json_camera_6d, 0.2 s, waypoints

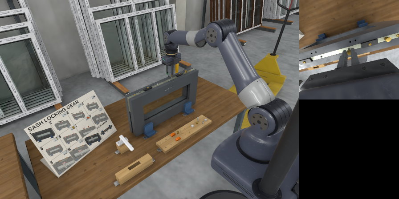R 132 -157 1196, 6 82 57, 80 -38 46, 13. Base. Camera 1629, -6 -82 -57
{"arm": {"position": [0.132, -0.157, 1.196], "rotation": [-0.594, -0.428, 0.681, 0.802, -0.379, 0.461], "gripper": 0.013}, "base": [0.000, 0.000, 0.000]}

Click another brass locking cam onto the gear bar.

{"arm": {"position": [0.132, -0.150, 1.200], "rotation": [-0.592, -0.434, 0.680, 0.804, -0.373, 0.462], "gripper": 0.001}, "base": [-0.001, 0.001, 0.000]}
